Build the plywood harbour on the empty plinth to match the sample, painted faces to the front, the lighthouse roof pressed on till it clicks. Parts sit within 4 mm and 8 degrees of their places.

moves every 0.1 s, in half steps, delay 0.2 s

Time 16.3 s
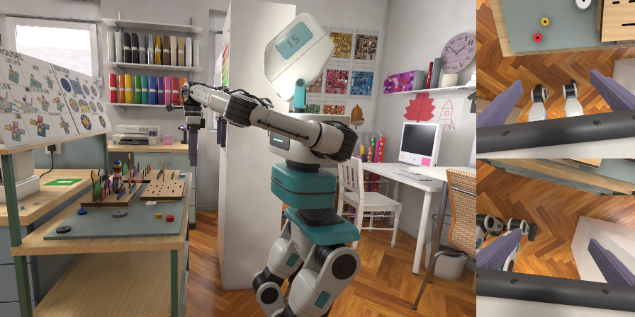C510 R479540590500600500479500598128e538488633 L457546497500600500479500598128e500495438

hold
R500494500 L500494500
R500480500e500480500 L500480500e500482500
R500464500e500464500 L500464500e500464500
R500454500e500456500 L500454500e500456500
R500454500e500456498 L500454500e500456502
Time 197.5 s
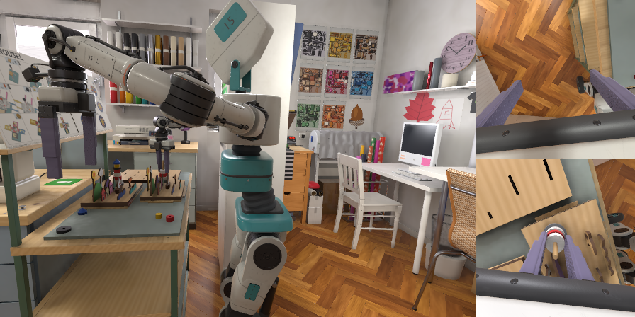C510 R402579594503600508593500462043e464509629 L408533394500600500496500600128e475493373

R500498500
R500486500
R498470500
R500452498
R503436492500498500500
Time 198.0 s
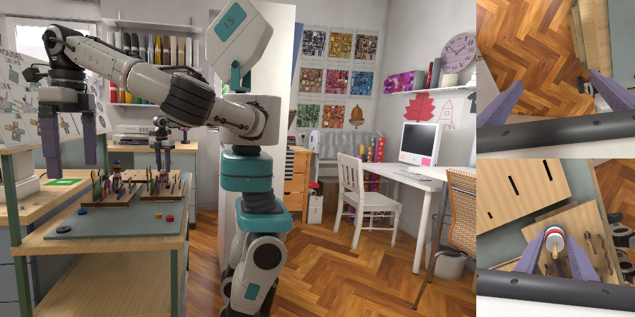C510 R402577595503600508593500462043e464508629 L408533394500600500496500600128e475493373

R507424479498496500500
R511422463498496500500
R519456438500492500500e480482487 Le500502500
R528498413498488498500e472492482
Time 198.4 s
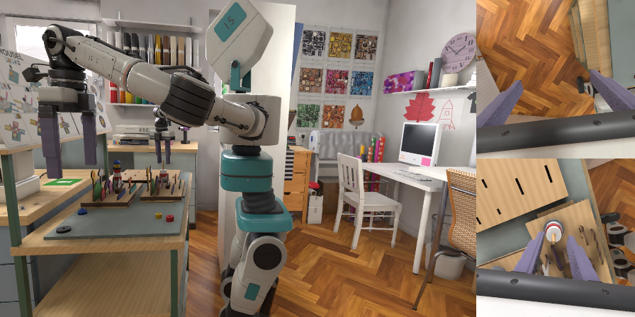C510 R403562591502600507593500464043e463504629 L408533394500600500496500600128e475493373

R532522403498488498500
R532528403498488500500
R532530403496486499500
R532528403496486499500
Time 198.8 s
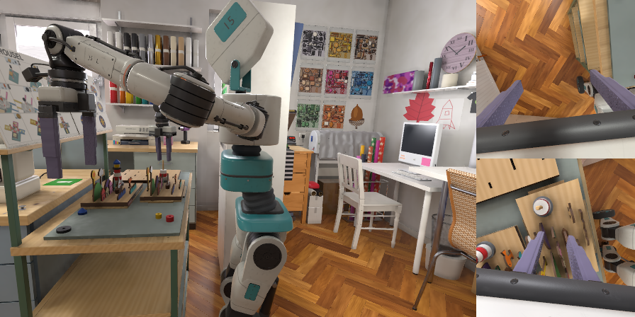C510 R409562573502600507596500472043e455504624 L408533394500600500496500600128e475493373

R530528403496488499500
R529528405496488499500
R531530405496488499500
R532528403498488500500e452510439
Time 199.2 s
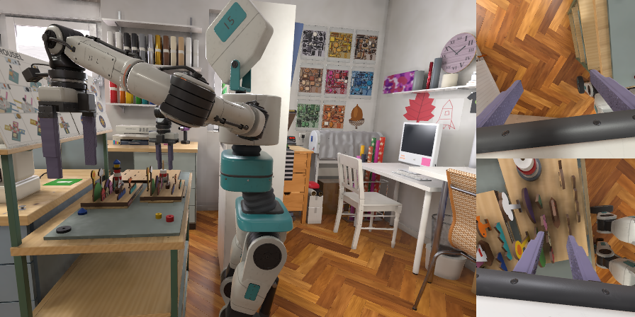C510 R416568551502600505598499481043e446507614 L408533394500600500496500600128e475493373

R532528403498486500500
R530526403496486501500
R531528405496488499500
R531528405496488499500
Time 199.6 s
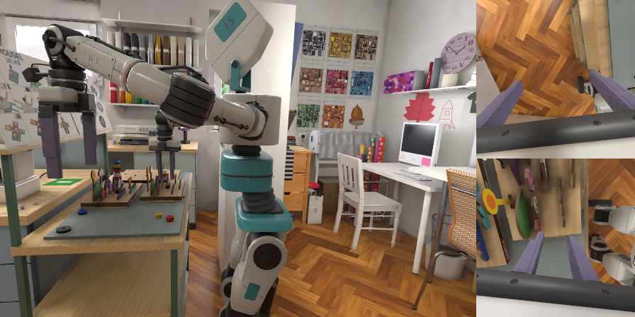C510 R423574530501600504600499492043e435510599 L408533394500600500496500600128e475493373

R529528405498488502500
R530528403498488502500
R532528403496486501500
R531528405496486499500
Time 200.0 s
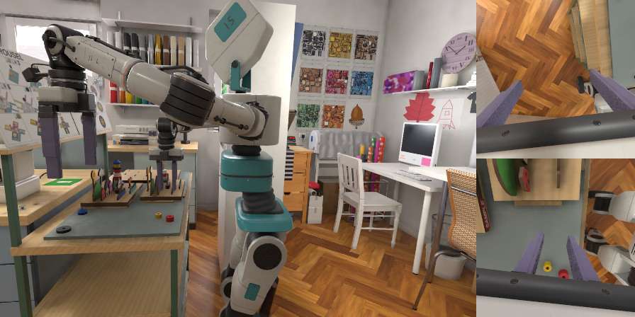C510 R430581509501600503600499501043e428515580 L408533394500600500496500600128e475493373

R529528407496488499500
R526530415498488502500
R521530438498492502500
R511526463496496501500
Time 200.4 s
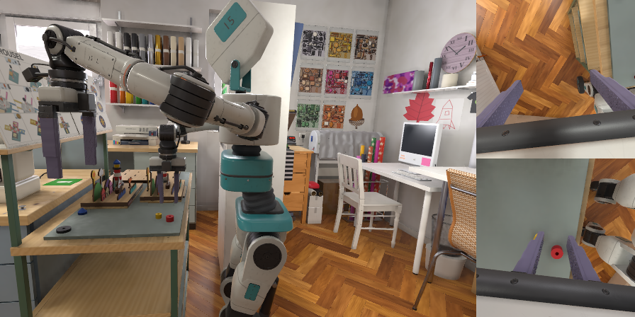C510 R436587488501600501599499511043e427519560 L408533394500600500496500600128e475493373

R504516484
hold
R500500500500500500500
hold
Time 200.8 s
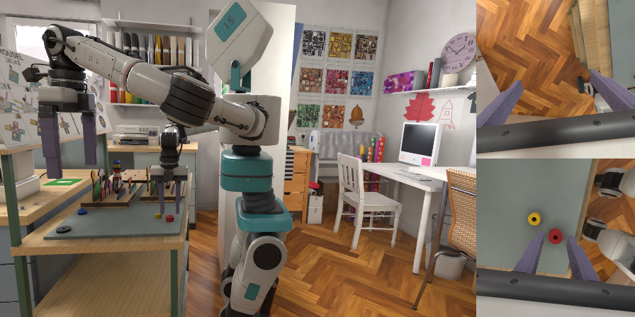C510 R439592481500600500599500514043e428521556 L408533394500600500496500600128e475493373

R500502500
R498512500
R498524500
R500528502
R500524502
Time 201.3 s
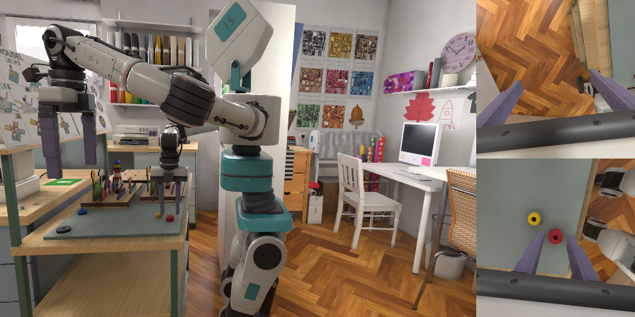C510 R438594481500600500599500513043e428523555 L408533394500600500496500600128e475493373

R500514500
hold
hold
R500500500500498500460
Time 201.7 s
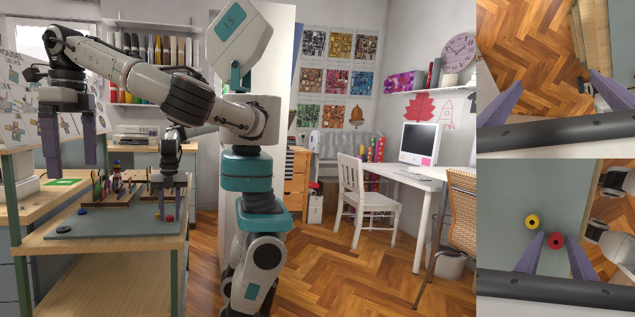C510 R439598481500600500599500514043e429524555 L408533394500600500496500600128e475493373

R500500500500500500460
R500500500500500500460
R500500500500500500471
R500496500
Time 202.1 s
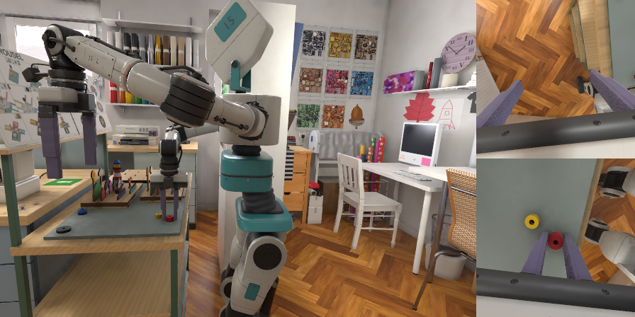C510 R439598481500600500599500514028e429524555 L408533394500600500496500600128e475493373

R500486500
R497474504
R491470523500502500500
R485470546
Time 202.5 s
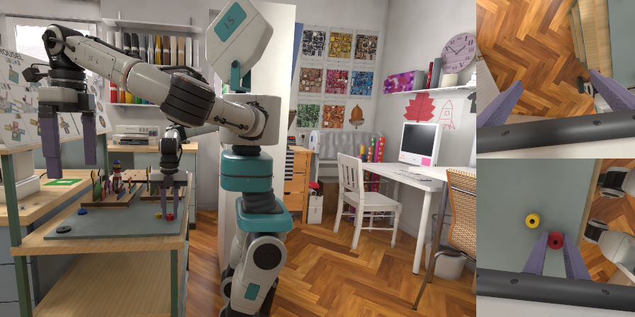C510 R438595482500600500599500514028e428523556 L408533394500600500496500600128e475493373

R478472572500504500500
R472470587500506500500
R469470593500506498500
R469470593502506498500
